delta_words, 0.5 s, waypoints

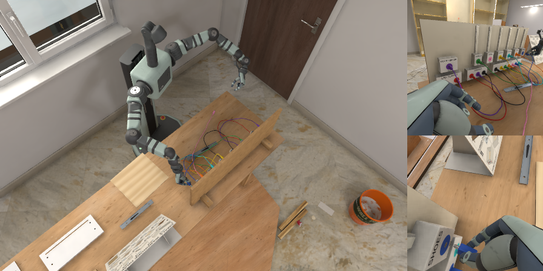R -14 1750 622, 79 59 -15, -59 70 -40, 1, tips 13 30 105, 14 50 106, 6 38 53, -8 36 47. L 294 1692 1317, -67 62 -41, -52 0 85, 15, tips 13 -20 104, 13 -59 105, 6 -37 62, -8 -34 55. Base. Camera 1892, 4 88 48, 100 -5 0

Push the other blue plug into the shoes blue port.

R right 9 up 1 near 8 tipaway 2 ccw 3 tipleft 1 close 1t501511496i501489496m500500500r500500500 L right 0 tipaway 0 close 1t500500500i500500500m500500500r500500500 B500500500
